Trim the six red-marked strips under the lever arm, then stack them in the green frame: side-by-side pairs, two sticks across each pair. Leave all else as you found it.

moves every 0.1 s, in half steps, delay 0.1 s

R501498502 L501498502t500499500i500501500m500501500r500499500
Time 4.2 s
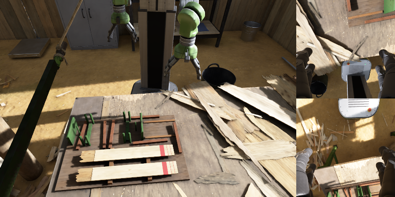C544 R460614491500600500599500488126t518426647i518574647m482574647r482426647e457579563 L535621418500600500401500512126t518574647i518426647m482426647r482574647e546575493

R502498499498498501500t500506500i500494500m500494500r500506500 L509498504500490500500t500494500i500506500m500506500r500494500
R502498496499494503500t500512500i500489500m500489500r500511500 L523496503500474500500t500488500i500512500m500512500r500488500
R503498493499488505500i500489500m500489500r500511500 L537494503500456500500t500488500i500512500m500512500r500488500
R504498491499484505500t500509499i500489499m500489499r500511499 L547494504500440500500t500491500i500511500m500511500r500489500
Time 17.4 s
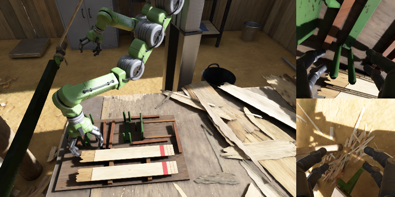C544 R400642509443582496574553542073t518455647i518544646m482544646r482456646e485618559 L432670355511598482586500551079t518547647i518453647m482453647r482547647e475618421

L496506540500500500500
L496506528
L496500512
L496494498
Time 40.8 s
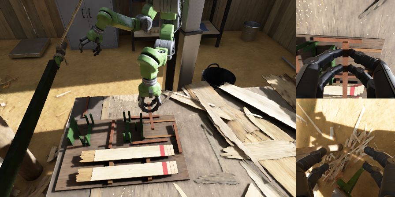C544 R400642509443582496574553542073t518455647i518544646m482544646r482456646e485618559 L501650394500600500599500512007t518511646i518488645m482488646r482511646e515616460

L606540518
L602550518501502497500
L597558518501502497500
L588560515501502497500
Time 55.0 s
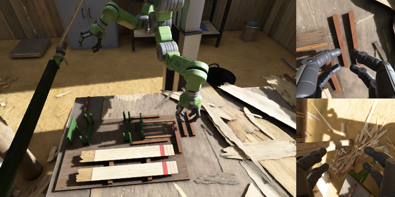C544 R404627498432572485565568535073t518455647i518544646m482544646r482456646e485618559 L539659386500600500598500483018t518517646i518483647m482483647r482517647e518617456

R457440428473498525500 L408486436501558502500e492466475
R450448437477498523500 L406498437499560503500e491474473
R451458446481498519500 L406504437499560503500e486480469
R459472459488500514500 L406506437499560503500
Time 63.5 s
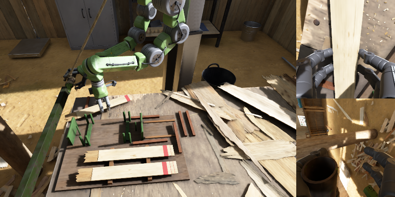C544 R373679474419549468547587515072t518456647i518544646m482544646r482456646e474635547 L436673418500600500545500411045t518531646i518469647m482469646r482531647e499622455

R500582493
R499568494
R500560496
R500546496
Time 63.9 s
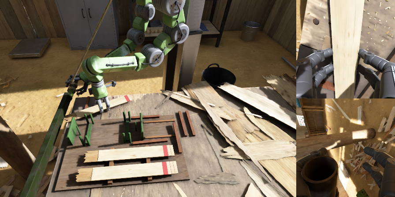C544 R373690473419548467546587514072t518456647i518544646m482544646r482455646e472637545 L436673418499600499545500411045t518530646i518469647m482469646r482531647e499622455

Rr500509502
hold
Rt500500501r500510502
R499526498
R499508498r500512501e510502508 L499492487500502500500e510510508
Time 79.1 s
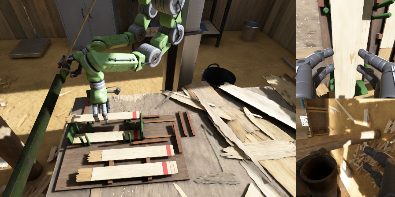C544 R373654474419550469547587517073t518455646i518544646m482544646r482456647e474631547 L446654383502598480508480402046t518531647i518469646m482469646r482531646e495616445

L498566497e520518521
Rt500502500 L498570497
Rr500502500 L497558499
L497542499
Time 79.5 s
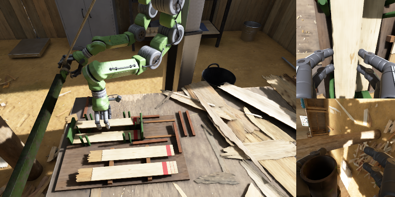C544 R373654474419550469547587517072t518456646i518544646m482544646r482456647e474631547 L446666383502598481508481402046t518531647i518469646m482469646r482531646e496619446

L496524498
hold
hold
hold
Lt500497499i500504499m500504499r500495499
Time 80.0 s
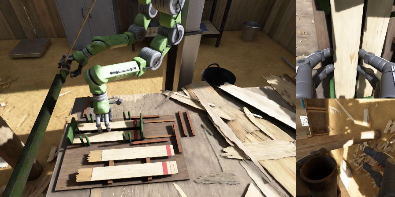C544 R373654474419550469547587517072t518456646i518544646m482544646r482456646e474631547 L446669383502598480508480402046t518531647i518469646m482469646r482531646e497621446

Lt500501500i500501500m500501500r500499500
Rt500501501 Li500499500m500499500r500501500
Lt500502500i500498500m500498500r500502500
Lt500502500i500498500m500498500r500502500
Lt500503500i500497500m500497500r500503500
Lt500503500i500497500m500497500r500503500
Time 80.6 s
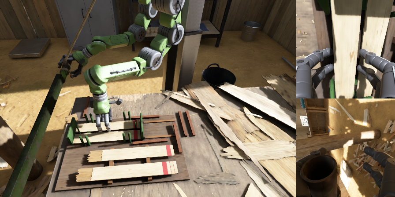C544 R373654474419550469547587517073t518455647i518544646m482544646r482456646e474631547 L446669383502598480508480402051t518534647i518467646m482467646r482534647e497621446

Rr500501501 Li500497500m500497500
hold
Rt500502500
L501494495500496500500
Rr500503500 L508474493503490501500
L521450492503480501500
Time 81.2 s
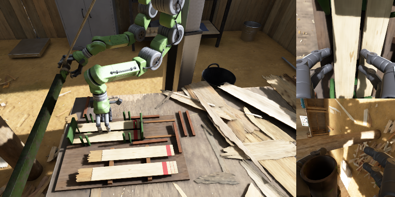C544 R373654474419550469547587517072t518456647i518544646m482544646r482455647e474631547 L446669383502598480509480402056t518536647i518464646m482464646r482536647e497621446

L538432489504468502500
Rr500503500 L560432483507458503500
Rt500501499 L581446479507450503500
L593468476508444502500
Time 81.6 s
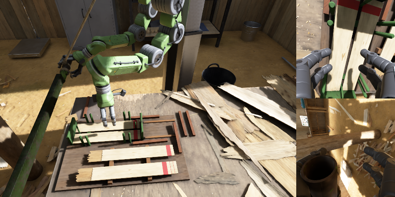C544 R373654474419550469547587517072t518456647i518544646m482544646r482456647e474631547 L454655382504599483530483406056t518536647i518464646m482464646r482536647e499616445

L600486477508440502500
Rt500501500 L604498475509438504500
L607504475509438504500
Rt500501501 L608506474508438502500
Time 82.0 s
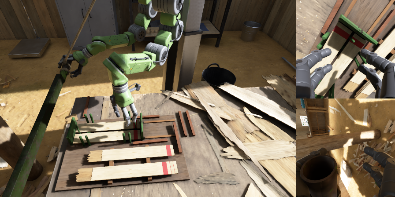C544 R373654474419550469547587517072t518456646i518544646m482544646r482456647e474631547 L475650378505599491565489425056t518536647i518464646m482464646r482536647e505614445

Re514506515 L607508475508438502500e534480510
L607508475508438502500e531480505
L606508474507440503500e529486499
Rt500501500 L606512474507444503500e529494494
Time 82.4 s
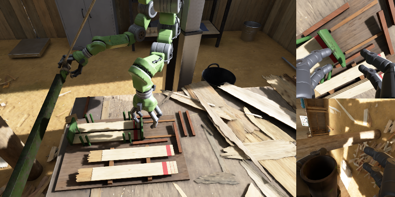C544 R373654474419550469547587517072t518456647i518544646m482544646r482456647e474631547 L498650374504600499592495460056t518536647i518464646m482464646r482536647e510611443

Re514506515 L602514476507450503500e530488496
L594516478505456501500e527488495
L580516482504466500500e526494496
L561518484502476499500e522500501
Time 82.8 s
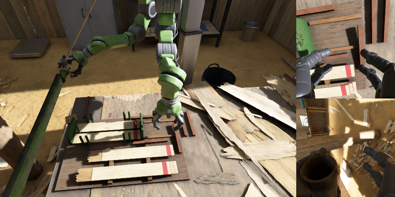C544 R373654474419550469547587517072t518456647i518544646m482544646r482456647e474632547 L519652370501600505600500496056t518536647i518464646m482464646r482536647e516610438

L541520487502484499500
L523518491502490499500
L510512494
hold
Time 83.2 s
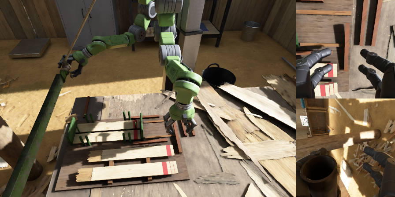C544 R373654474419549469547587517072t518456646i518544646m482544646r482456647e474632547 L529654368500600506600500510056t518536647i518464646m482464646r482536647e519610435

hold
hold
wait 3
Rr500502501 L499504494
hold
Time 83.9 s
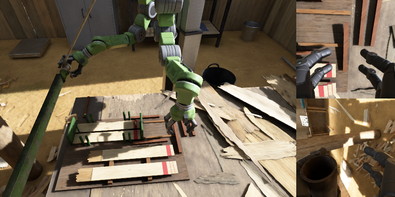C544 R373654474419549469547587517072t518456646i518544646m482544646r482456647e474632547 L529655368500600506600499510056t518536647i518464646m482464646r482536647e519611435

hold
L498506497
Rr500503500 Lt500497500i500503500m500503500r500497500
L498514497t500492500i500508500m500508500r500492500
L498522497t500488500i500512500m500512500r500488500
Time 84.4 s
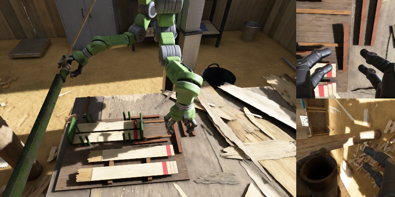C544 R373654474419549469547587517072t518456647i518544646m482544646r482455647e474632547 L529655368500600506600499510054t518535647i518465646m482465646r482535647e519611435

Rt500500501 L498530497t500488500i500512500m500512500r500488500
L500536496i500508500m500508500r500492500
L498540497t500496499i500506499m500506499r500494499
Rt500502500 L498540497500502500500t500498500i500501500m500501500r500498500
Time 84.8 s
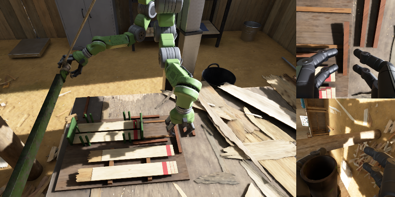C544 R373654474419549469547587517074t518455647i518544646m482544646r482456647e474632547 L529660368500600507600499510029t518522647i518477646m482477646r482523647e519613436

Rt500501500i500498500m500498500r500503500 L498538497t500499500i500501500m500501500r500499500
Rt500504500i500492500m500492500r500508500 L499534498t500496499i500505499m500505499r500495499
Rt500505499i500490499m500490499r500510499 L499530498t500499500i500501500m500501500r500498500
Ri500493500m500493500r500507500 L498524497t500499500i500502500m500502500r500498500
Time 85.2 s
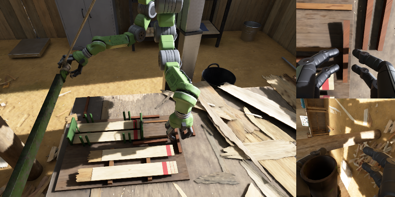C544 R373654474419549469547587517069t518456647i518540646m482540646r482458647e474632547 L529667368500600507600500509023t518519646i518480646m482480646r482520646e519617436

Rt500501500i500499500m500499500r500502500 L500520496t500496499i500506498m500506498r500494498
Rt500498500i500503500m500503500r500499500 L500516496t500500501i500501500m500501500r500499500
Ri500504500m500504500 L500512496t500496499i500505499m500505499r500494499
Rt500498500i500504500m500504500r500499500 Lt500502501i500497502m500497502r500503502
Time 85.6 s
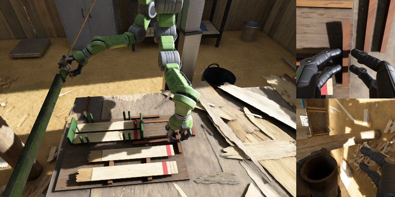C544 R373654474419549469547587517065t518457646i518537646m482537646r482459646e474632547 L530670368500600506600500509018t518518646i518483645m482483645r482516645e519619437

Ri500503500m500503500 Lr500503501
Ri500503501m500503501r500500501
Ri500502500m500502500r500500501
Rt500500501i500502500m500502500
hold
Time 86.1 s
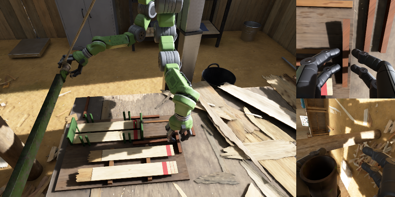C544 R373654474419549469547587517071t518454646i518542647m482542647r482455646e474632547 L530670368500600506600500509022t518519647i518481647m482481647r482519647e519619437

Lt500495500i500506500m500505500r500495500
Rt500501500
Rt500504500i500496500m500496500r500506500 Lt500495500m500506500r500495500
Rt500505500i500495500m500495500r500507500 Lt500496500i500504500m500505500r500495500
Lt500496499i500506498m500506498r500495498
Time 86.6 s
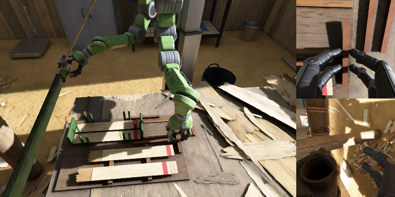C544 R373654474419549469547587517072t518454647i518542646m482542646r482455646e474632547 L530670368500600506600500509012t518514647i518486647m482485647r482515647e519619437

Rt500502500i500499500m500499500r500503500 Lt500493497i500512495m500511495r500489496
Rt500499500i500502500m500502500r500501500 Lt500490495i500517492m500516492r500485493
Rr500500501 Lt500491496i500514494m500513494r500487494
Ri500503500m500503500r500500501 L489496497t500491496i500514494m500513494r500486494
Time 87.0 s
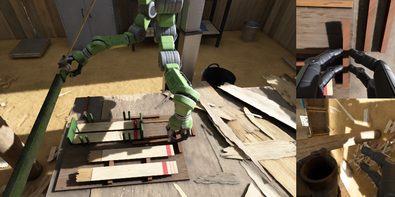C544 R373654474419549469547587517066t518456647i518539646m482539646r482458646e474632547 L530670368500600506600500509007t518512646i518489646m482489646r482512646e519619437

Rr500500501 L475478497t500490496i500515494m500514494r500486494
Ri500502500m500502500r500501500 L454458497498500501500
Rt500499500 L432444499
L417440501
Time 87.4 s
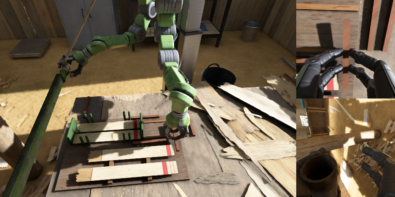C544 R373654474419549469547587517070t518455647i518541646m482541646r482456647e474632547 L525665368499600506600500509007t518512646i518489646m482489646r482512646e518617437

Ri500501500m500501500r500501500e514506515 L409438501500500500500e480452517
Rt500501500e514508515 L404442500499500498500e479450515
L400450500
L393464501500500500500
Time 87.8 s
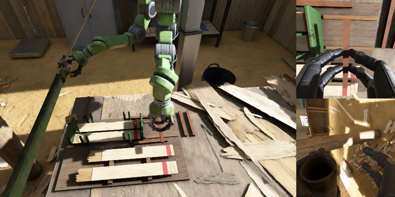C544 R373654474419549469547587517073t518453646i518542646m482542646r482455646e474632547 L507651369500600504600499509007t518512646i518489646m482489646r482512646e513609437

L391478501498500501500
L387490503
Rr500503500e514506515 L384498502e470492504
L384506502498500501500e467486503
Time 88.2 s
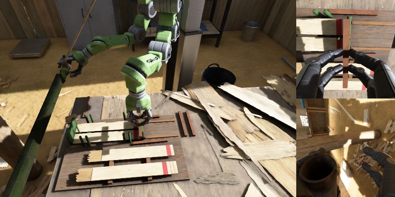C544 R373654474419549469546587517073t518453646i518542646m482542646r482455646e474633547 L485644370501600503600499509007t518512646i518489646m482489646r482512646e506606435

L384510502e467486503
L384514502e463488501
Rr500501500 L383520500497500502500e460496499
L386524501
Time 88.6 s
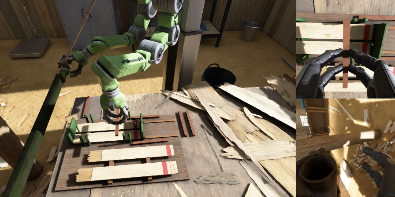C544 R373654474419549469546587517073t518453646i518542646m482542646r482456646e474633547 L461645372501600502600499509007t518512646i518489646m482489646r482512646e496604431

L389528502
L397528499498500501500
L410530498
Rr500501501 L429526498
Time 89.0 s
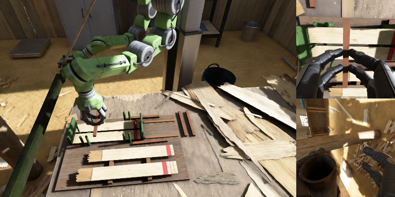C544 R373654474419550469547587517073t518453646i518542646m482542646r482455646e474633547 L439649373501600501600498509007t518512646i518489646m482489646r482512646e484604427

L447520497
L466514495
Rr500503500 L482510494
Rt500502500i500498500m500498500r500505500
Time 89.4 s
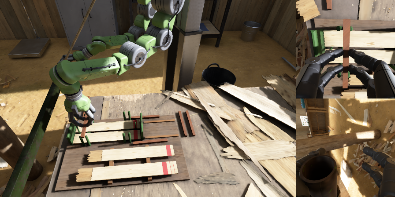C544 R373654474419549469547587517073t518453646i518542646m482542646r482454646e474633547 L428652373501600501600499509007t518512646i518489646m482489646r482512646e478604425

Rt500503500r500506500
hold
Rt500501500i500500501m500500501r500502500 L497508495
Ri500501500m500501500 L497512495
